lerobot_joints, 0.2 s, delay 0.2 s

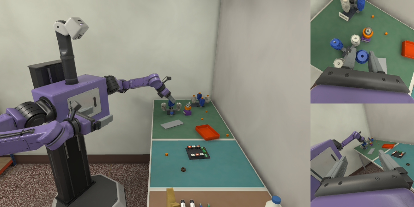R joints 151 87 36 132 13 -57 121, 363 -120 307, -3 100 -7, 99 2 -12, 94. L joints 123 128 69 137 11 107 25, 343 563 127, 39 51 -77, 80 -60 0, 38. Torso joints 570. Camera 948 -638 667, -49 78 -39, 85 52 -1
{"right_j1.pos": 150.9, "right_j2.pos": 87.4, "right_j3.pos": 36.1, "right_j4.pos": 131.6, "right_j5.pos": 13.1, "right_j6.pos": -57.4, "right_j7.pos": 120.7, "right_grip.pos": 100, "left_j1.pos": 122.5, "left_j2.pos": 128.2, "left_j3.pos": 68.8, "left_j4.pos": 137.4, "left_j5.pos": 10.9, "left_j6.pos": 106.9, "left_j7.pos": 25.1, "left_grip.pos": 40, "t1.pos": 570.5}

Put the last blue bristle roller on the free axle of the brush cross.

{"right_j1.pos": 150.9, "right_j2.pos": 87.4, "right_j3.pos": 36.1, "right_j4.pos": 131.6, "right_j5.pos": 13.1, "right_j6.pos": -57.4, "right_j7.pos": 120.7, "right_grip.pos": 100, "left_j1.pos": 122.5, "left_j2.pos": 130.9, "left_j3.pos": 61.2, "left_j4.pos": 137.0, "left_j5.pos": 7.7, "left_j6.pos": 100.0, "left_j7.pos": 29.7, "left_grip.pos": 0, "t1.pos": 570.5}
